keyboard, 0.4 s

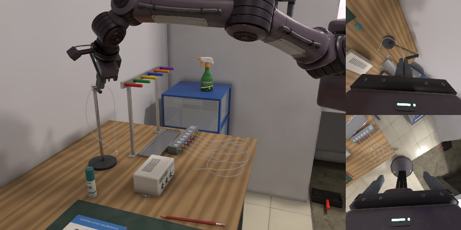R 425 56 1204, 0 100 0, 74 0 67, 110. L -224 212 863, -31 79 52, -40 -61 69, 1. Base. Camera 1402, -1 34 94, 100 2 0

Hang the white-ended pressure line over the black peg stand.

L> a3 r1 w3 x1
